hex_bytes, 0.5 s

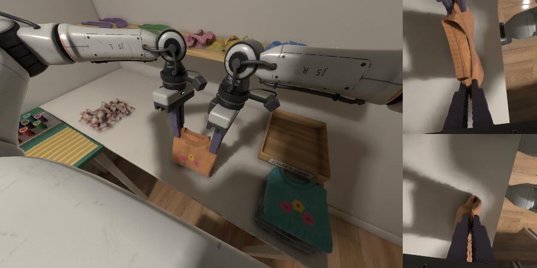R 42 355 246, -15 98 -10, -46 -16 -87, 7. L -80 355 312, -5 99 -15, -48 -16 -86, 7. Base. Head 24 49. Camera 1282, 0 76 65, 100 0 0

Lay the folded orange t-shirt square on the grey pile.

8BF95263884C7F77DEF7F8FD96165384E7FF7EDF61800800800800800
